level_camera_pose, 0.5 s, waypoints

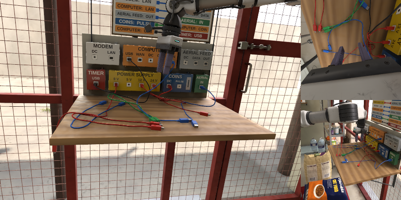R 52 73 721, -13 99 -4, -39 -1 92, 44. Base. Camera 231, 2 26 97, 100 -7 0
R513518430487599496461499592044 B500500500

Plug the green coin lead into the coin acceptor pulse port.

R504531409489595470405499530044
